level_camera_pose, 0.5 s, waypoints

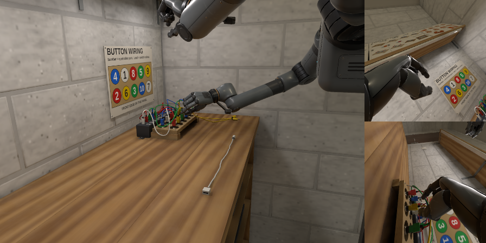R 6 265 1131, -80 57 16, -48 -47 -74, 12, tips 16 26 124, 25 67 125, 6 44 75, -13 40 67. L -38 -67 812, -47 57 68, 32 82 -47, 12, tips 17 -27 123, 25 -66 125, 6 -43 74, -13 -40 66. Base. Camera 1226, -1 27 96, 100 2 0
R501566533420557516452453426012t500500500i500500500m500500500r500500500 L490483453453557568532582453012t500500500i500500500m500500500r500500500 B500500500

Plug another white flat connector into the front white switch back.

R507546525425563519445455430012 L491483453453557568532582453012t499500500
